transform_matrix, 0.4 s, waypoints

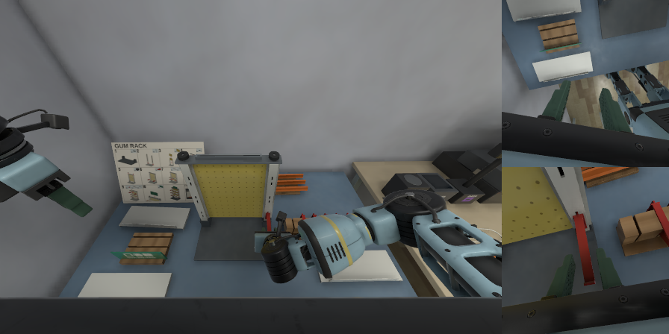R 397 -68 128, 68 -1 -73, -1 -100 0, 32. L 304 341 433, 1 -8 -100, -40 -91 7, 43. Base. Head 0 43. Camera 120 0 709, 73 0 -69, 0 -100 0
right matrix: 0.733 -0.010 0.681 0.397 -0.008 -1.000 -0.006 -0.068 0.681 -0.001 -0.733 0.128; gripper: 0.032
left matrix: 0.917 -0.400 0.014 0.304 -0.397 -0.914 -0.084 0.341 0.047 0.071 -0.996 0.433; gripper: 0.043
base: 0.000 0.000 0.000
head: -0.001 0.758

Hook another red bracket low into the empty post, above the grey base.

right matrix: 0.732 -0.008 0.682 0.387 -0.008 -1.000 -0.003 -0.088 0.682 -0.003 -0.732 0.158
left matrix: 0.918 -0.396 0.017 0.305 -0.394 -0.916 -0.077 0.341 0.046 0.064 -0.997 0.433
